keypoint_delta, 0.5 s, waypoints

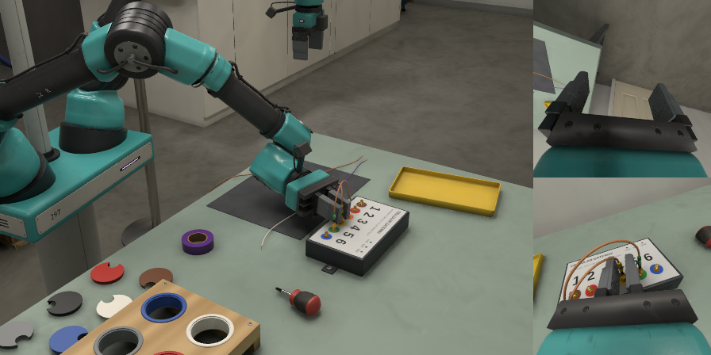R 127 620 1025, 66 11 -74, -75 1 -66, 13. L 101 483 1624, 0 100 0, 43 0 90, 94. Camera 684, -1 47 88, 100 2 0

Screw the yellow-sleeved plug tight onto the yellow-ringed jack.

R461501433558499641594499620 L500500500
